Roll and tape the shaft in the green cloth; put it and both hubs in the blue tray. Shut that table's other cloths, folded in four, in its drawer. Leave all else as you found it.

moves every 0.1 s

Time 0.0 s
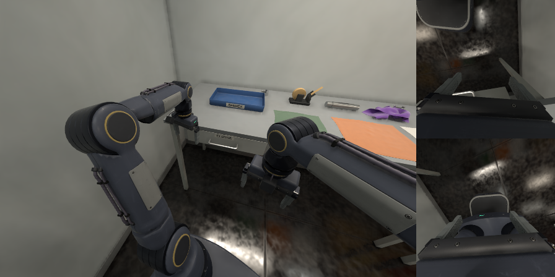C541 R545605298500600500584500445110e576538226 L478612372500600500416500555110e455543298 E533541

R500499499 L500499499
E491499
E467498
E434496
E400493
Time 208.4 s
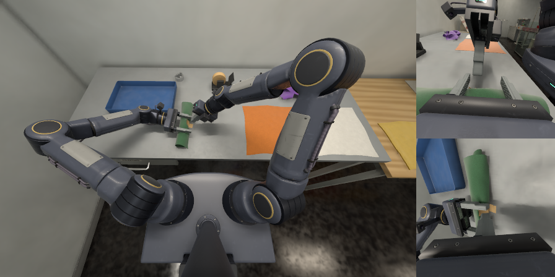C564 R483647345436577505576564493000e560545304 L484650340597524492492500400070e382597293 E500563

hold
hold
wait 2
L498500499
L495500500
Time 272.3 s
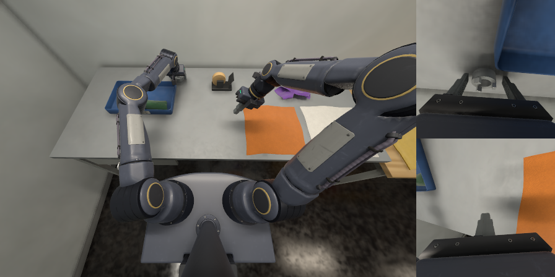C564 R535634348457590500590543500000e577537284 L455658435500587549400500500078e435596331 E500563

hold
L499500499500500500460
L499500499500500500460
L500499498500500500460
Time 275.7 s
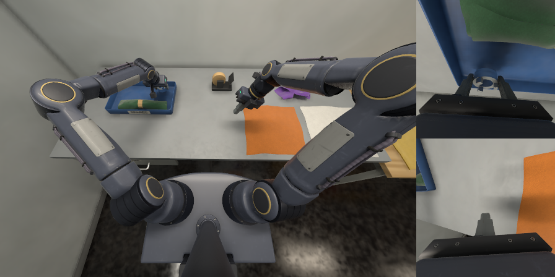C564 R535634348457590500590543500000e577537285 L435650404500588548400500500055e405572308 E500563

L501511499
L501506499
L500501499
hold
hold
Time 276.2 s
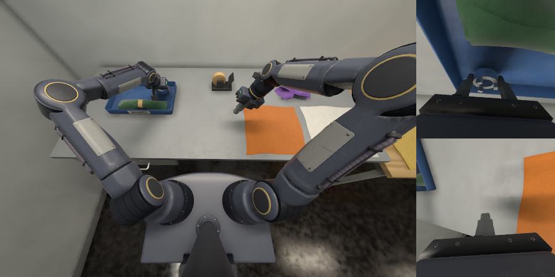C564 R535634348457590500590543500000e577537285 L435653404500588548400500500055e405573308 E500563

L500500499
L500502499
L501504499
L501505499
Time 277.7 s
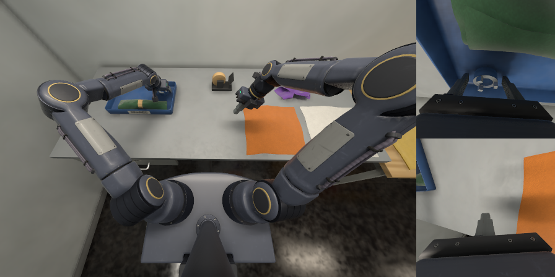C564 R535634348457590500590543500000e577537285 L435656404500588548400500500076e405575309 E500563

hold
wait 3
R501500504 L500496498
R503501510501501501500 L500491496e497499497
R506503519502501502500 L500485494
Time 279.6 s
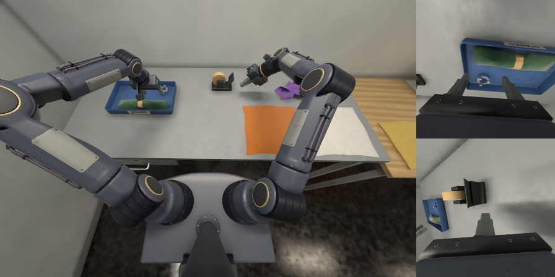C564 R551643405440578520579561499000e582568318 L435631373499594534400499500076e403554287 E500563

R508509537504503505500 L498487453490500500500e500484473
R503510526503502503500 L498488454490500500500
R499511516502501502500 L498488454490500499500
R495513509 L498488454491500499500
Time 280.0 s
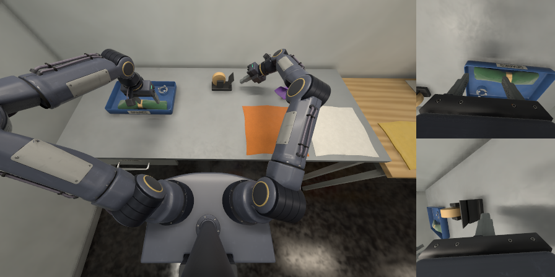C564 R552648415437574523576564500000e581582325 L434626354500598521400500500076e404547274 E500563

R492515505501501500500 L498488455491500500500
R490515501 L499489462492500500500
R490514499 L499491470493500500500
R491513499 L499494478495500500500
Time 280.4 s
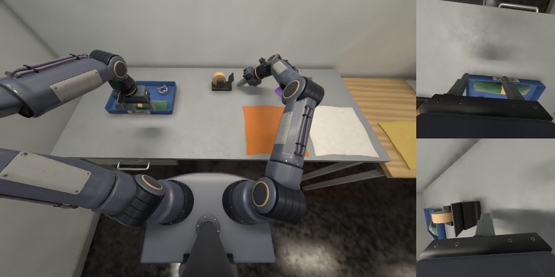C564 R547655416438574524577564500000e580585327 L433622340499599511400499500076e410540263 E500563

R493510499 L499496486497500500500
R497505499 L500498493
hold
hold
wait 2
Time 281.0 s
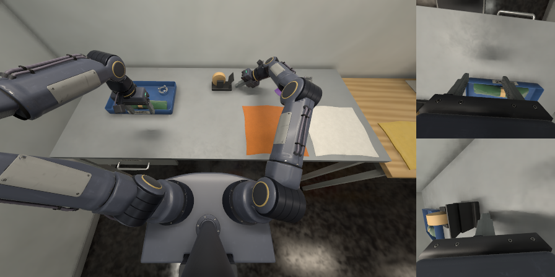C564 R546657416438574524577564500000e579587328 L433622338500600509400500500076e412538261 E500563

R497499499
R495499499
R493499498
R493499498
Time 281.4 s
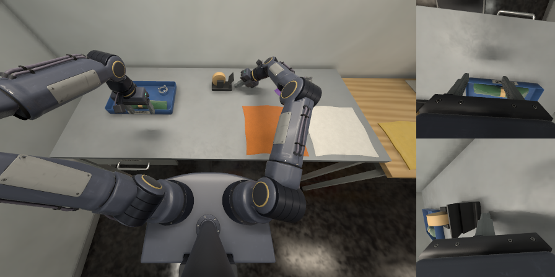C564 R545657416438574524577564500000e578586328 L433622338500600509400500500076e412538261 E500563

R492499498
R493499499
R493499499
R493500498
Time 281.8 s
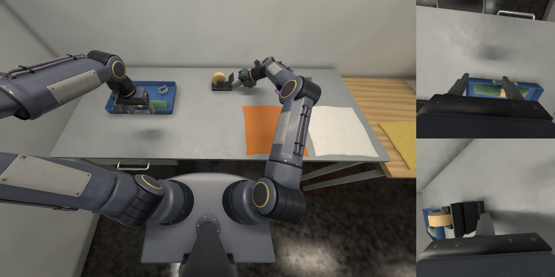C564 R542657416438575524577564500000e577585328 L433622338500600509400500500076e412538261 E500563

R492500498
R489500497
R487500497
R484500497
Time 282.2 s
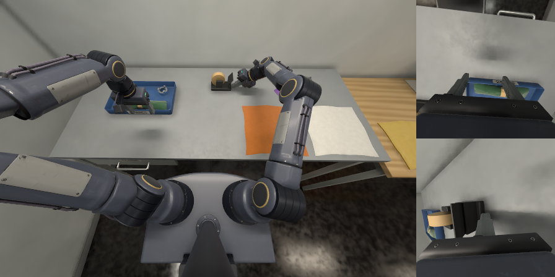C564 R540657416439575525577564500000e576584328 L433622338499600509400499500076e411538261 E500563

R485500498
R487500498
hold
hold
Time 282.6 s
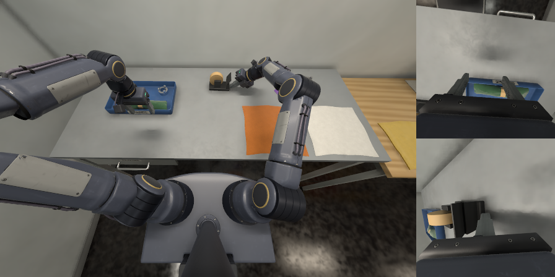C564 R538657415439575525577563500000e575584328 L433622338500600509400500500076e411538261 E500563

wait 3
R491500499
R489500499
R487500499
R487500499
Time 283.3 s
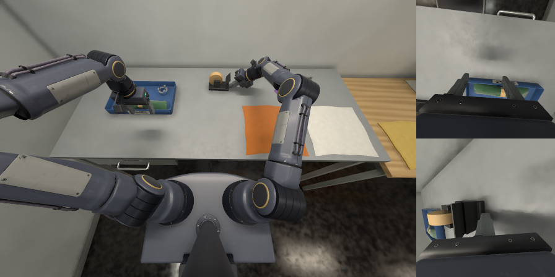C564 R536657415439575524577563500000e575584328 L433622338499600509400500500076e411538261 E500563

R488500499
R488500499
R487500499
R486500499
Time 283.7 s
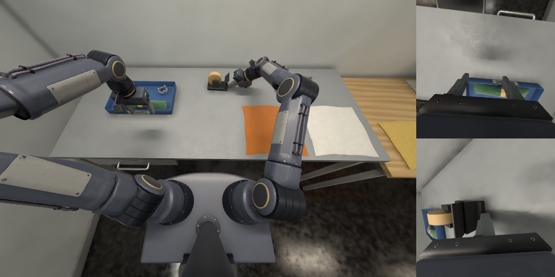C564 R535657416439575524577563500000e574583328 L433622338499600509400500500076e411538261 E500563

R487500499
R489500499
hold
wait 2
R496499498
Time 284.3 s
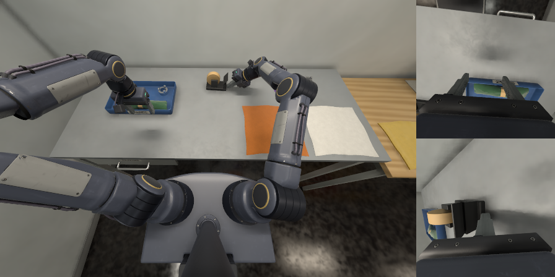C564 R533657416439575524577563500000e573583328 L433622338500600509400500500076e411538261 E500563

R501499498
R507497498
R514496498
R518495499
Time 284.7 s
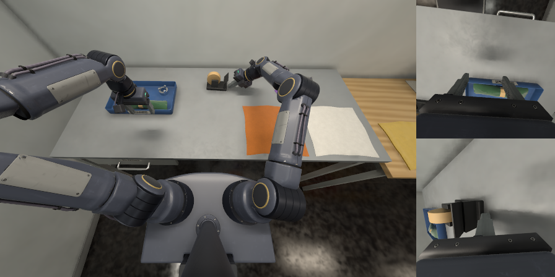C564 R536656415438575524577564500000e575583328 L433622338500600509400500500076e412538261 E500563

R518495498
R515493497501500498500
R513492495502501495500e499486495
R512490493504502491500
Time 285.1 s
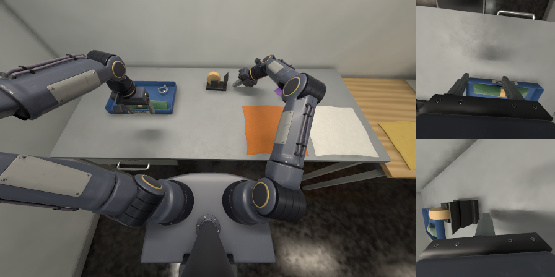C564 R543654414440576526579562500000e577580326 L433622338500600509400500500076e412538261 E500563

R513487492505502488500
R515484490506502485500
R514483489506503484500
R514482488507503484500
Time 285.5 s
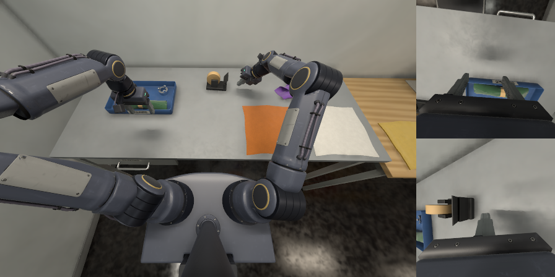C564 R548648411457584534589545502000e575566319 L433622338500600509400500500076e412538261 E500563

R515482488507503484500
R515482489507503484500
R515481489506503484500
R515480488506503483500
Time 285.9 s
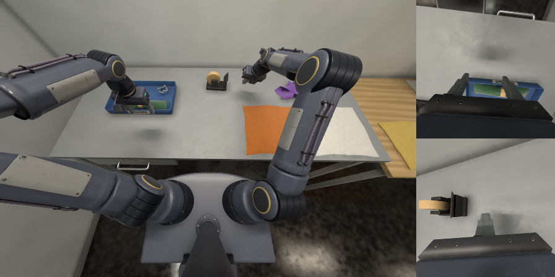C564 R555641407479587544597523501000e568553311 L433622338500600509400500500076e412538261 E500563

R515481488507503483500
R514481489507502484500
R515481489506502485500
R513483490505503487500
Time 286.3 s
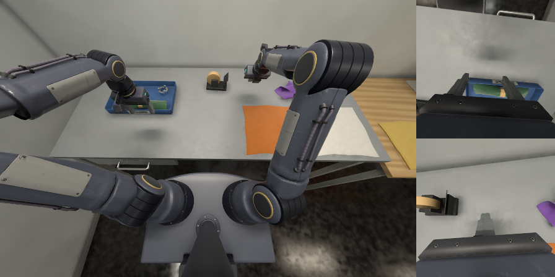C564 R561633402500585553600500499000e560544303 L433622338500600509400500500076e412538261 E500563

R510486491505503489500
R507490494503502492500
R505493496502501495500
hold
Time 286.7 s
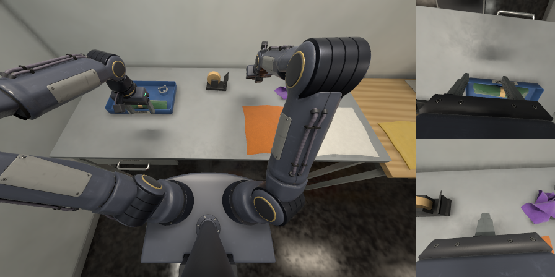C564 R564628400512581557599488496000e553541299 L433622338500600509400500500076e412538261 E500563

hold
hold
hold
hold
B500495500
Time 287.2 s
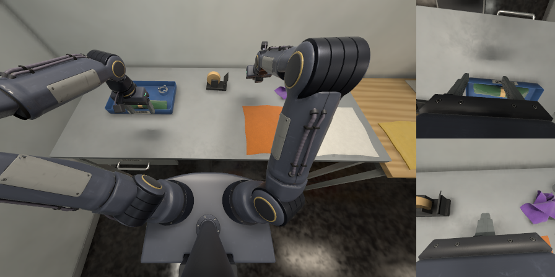C564 R564628400512581557599488496000e552541298 L433622338500600509400500500076e412538261 E500563

B500485500
B500474499
B500463499
B500454499
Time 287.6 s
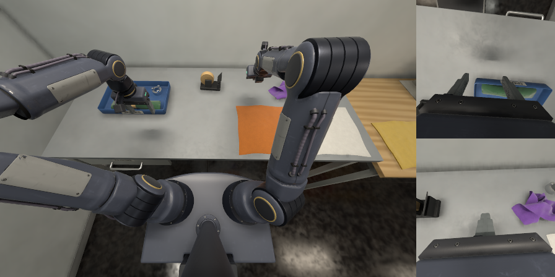C564 R565628400512581557599488496000e551541298 L434622338500600509400500500076e410538261 E500563

B500445499
B499440498
R500499499 B499434498
B499432498
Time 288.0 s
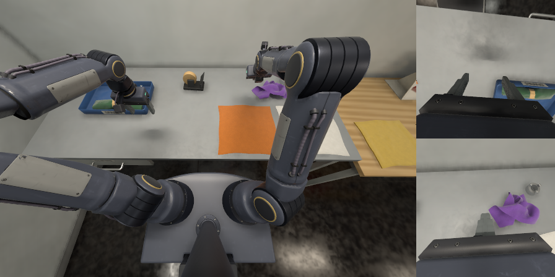C563 R564628400512581557599488496000e549541298 L433622338500600509400500500076e408538261 E500563

B500431498
B500429498
L501499499 B500432498
B499436499
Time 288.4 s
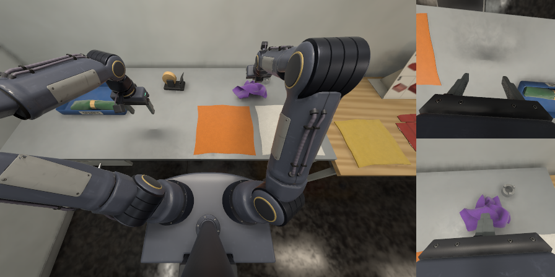C564 R564628400512581557599488496000e548541298 L433622338499600509400499500076e408538261 E500563

B499444499
B500450499
B500459498
B500468499
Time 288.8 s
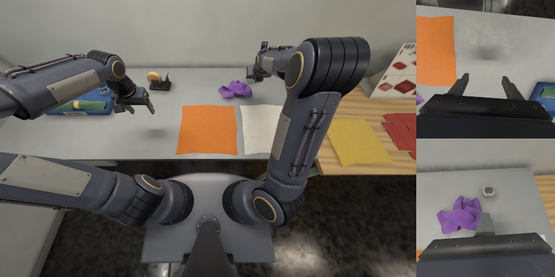C564 R564629400512581557599488496000e550541298 L433622338499600509400499500076e409538261 E500563

B500479499
B500490500
hold
hold
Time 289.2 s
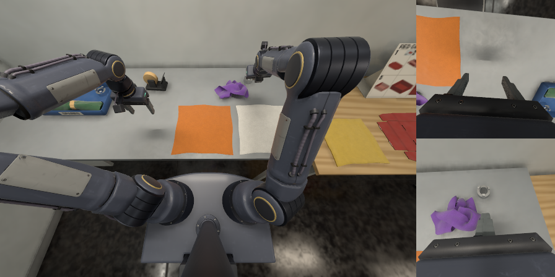C564 R564628400512581557599488496000e553541298 L433622338500600509400500500076e412538261 E500563

hold
hold
hold
hold
R501501502500500501540
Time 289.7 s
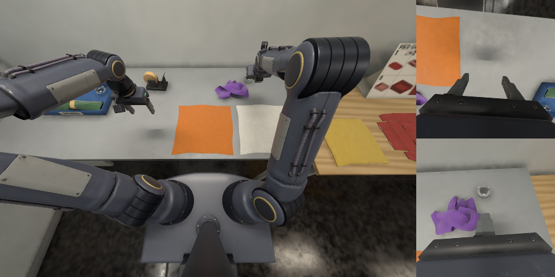C564 R564628400512581557599488496000e552541298 L433622338500600509400500500076e412538261 E500563

R502504507499500501540
R503510513498499502540
R502514519497498503540
R504516523497498504540
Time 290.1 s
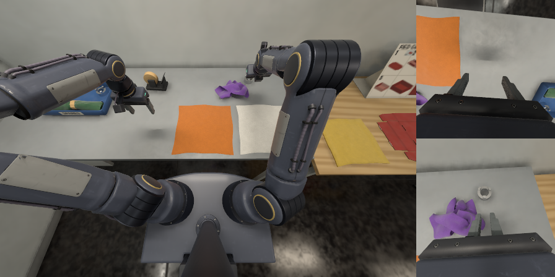C564 R565632405509583555600491497026e555545304 L433622338500600509400500500076e412538261 E500563

R504517525497498504540
R505517525497498504535
R504517525497498504500
R504517523497498504500
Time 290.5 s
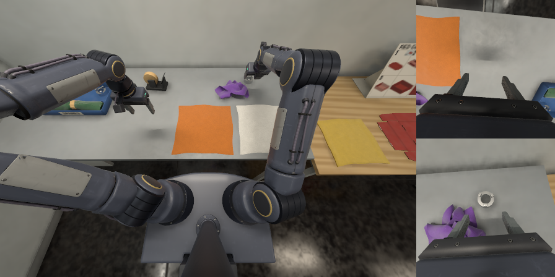C564 R567640416503586551600496500076e560556315 L433622338500600509400500500076e412538261 E500563

R503517520498499504500
R502514515499499503500
R501511510
R501509508500500500500
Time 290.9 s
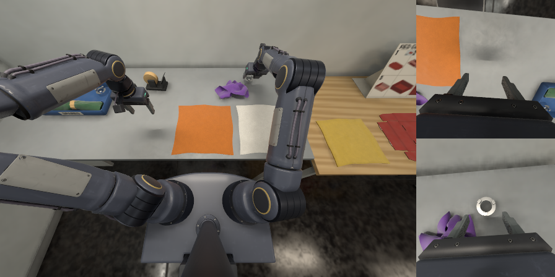C564 R567646423499587549600500502076e563565321 L433622338500600509400500500076e412538261 E500563

R501510507
R500510506
R500510506
R501510506
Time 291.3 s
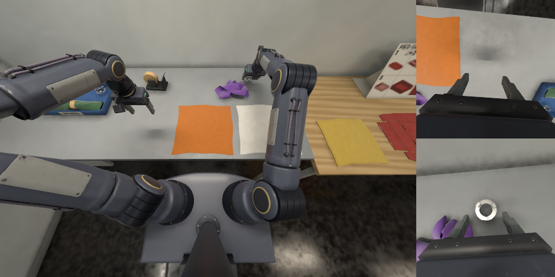C564 R568650426499587549600500502076e563570325 L433622338500600509400500500076e412538261 E500563

R501511505
R500510505
R499510505
R500509505
